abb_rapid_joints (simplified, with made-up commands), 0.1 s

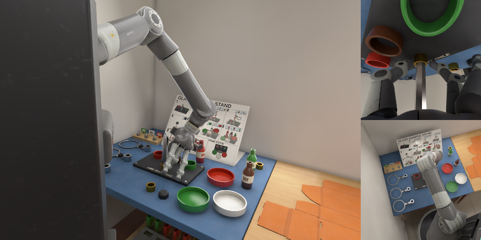R joints 34 65 -30 94 27 82 66, 369 -316 43, 1 56 -83, -100 4 2, 42, tips 0 -34 176, 30 121 160, 0 32 179, -30 118 163. Torso joints 883. Base. Camera -484 -128 499, 92 -26 -29, -26 -96 5
MoveAbsJ [34.1,65.3,-30.1,94.3,26.6,82.3,66.4], v10, fine, tool0;
g_MoveTo 42.1;
Set_thumb [0.0,-33.8,175.8];
Set_index [30.3,121.1,159.6];
Set_middle [0.0,31.6,178.6];
Set_ring [-30.3,118.3,162.6];
Set_torso [882.6];
Set_base [0.0,0.0,0.0];

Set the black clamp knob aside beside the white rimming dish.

MoveAbsJ [33.4,61.5,-31.2,96.2,24.2,84.3,66.5], v200, fine, tool0;
g_MoveTo 42.6;
Set_thumb [0.0,-34.0,175.7];
Set_index [30.3,123.7,157.7];
Set_middle [0.0,32.2,178.5];
Set_ring [-30.3,122.8,158.9];
Set_base [0.1,0.0,0.0];
